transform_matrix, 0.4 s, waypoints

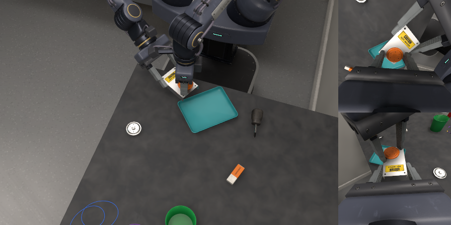R 505 12 896, 34 77 -53, 91 -41 0, 64. L 520 59 913, -1 0 -100, -96 -27 1, 57. Camera 1114 269 1832, -45 -20 -87, -38 92 -2
right matrix: 0.219 0.913 0.344 0.505 0.487 -0.407 0.773 0.012 0.846 -0.002 -0.534 0.896; gripper: 0.064
left matrix: 0.275 -0.961 -0.006 0.520 -0.961 -0.275 0.003 0.059 -0.005 0.005 -1.000 0.913; gripper: 0.057

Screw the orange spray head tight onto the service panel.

right matrix: 0.218 0.913 0.344 0.505 0.486 -0.407 0.773 0.012 0.846 -0.001 -0.532 0.897; gripper: 0.054
left matrix: 0.533 -0.846 -0.003 0.520 -0.846 -0.533 0.004 0.059 -0.005 0.000 -1.000 0.912; gripper: 0.017
